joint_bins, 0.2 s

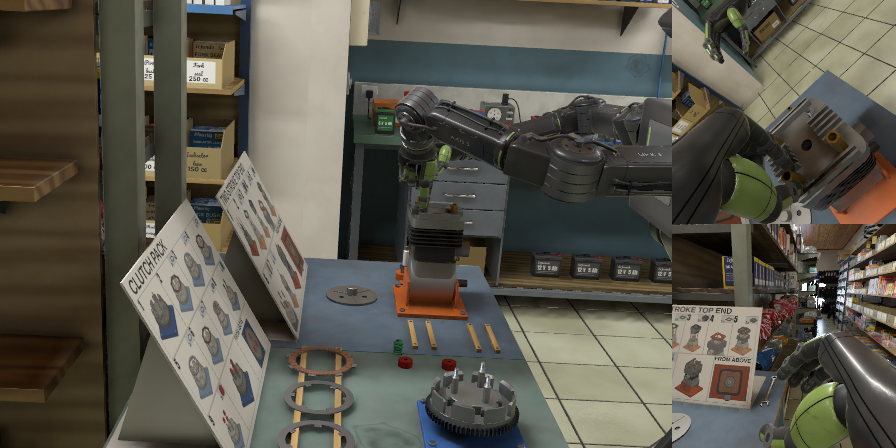R joints 60 84 -73 108 -165 0 -74, 540 -322 215, 48 62 -62, 86 -17 49, 47, tips 15 16 124, 21 78 126, 4 78 126, -13 78 122, -28 80 109. L joints 88 15 -71 54 110 -86 -60, 560 23 223, -1 0 -100, 17 99 0, 1, tips 16 -35 124, 18 -57 125, 7 -45 63, -10 -42 56, -22 -42 51. Torso joints 461. Base. Camera 733 1591 611, 0 -96 -27, -100 -1 5

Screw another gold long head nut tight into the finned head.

128 128 128 128 128 128 128 124 128 128 128 128 128 128 128 128 128 128 128 128 128 128 128 129 120 130 113 131 117 110 0 125 141 132 128 114 134 128 129 129 129 128 128 128 128 128 128 128 128 128
